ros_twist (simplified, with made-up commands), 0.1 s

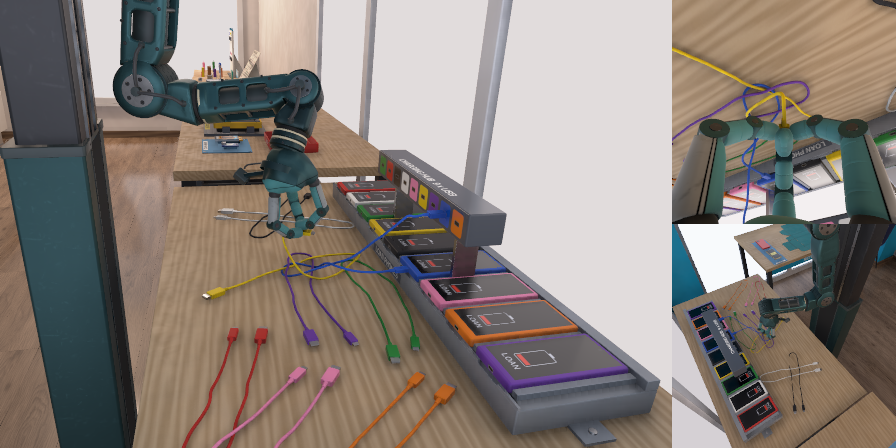R 272 -105 66, 26 -3 -97, 86 46 21, 8, tips 0 -15 138, 14 8 137, 6 -3 129. Base. Camera 61 -925 412, 29 89 -36, 95 -30 4

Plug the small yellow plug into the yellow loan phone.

twist: {linear: {x: 0.141, y: 0.051, z: -0.013}, angular: {x: -0.16, y: 0.16, z: 1.20}}
gripper: {position: 0.000}
thumb: {thumb_x: 0.000, thumb_y: 0.000, thumb_z: 0.000}
index: {index_x: 0.000, index_y: 0.000, index_z: 0.000}
middle: {middle_x: 0.000, middle_y: 0.000, middle_z: 0.000}
cmd_vel: {linear: {x: 0.000, y: 0.000}, angular: {z: 0.00}}
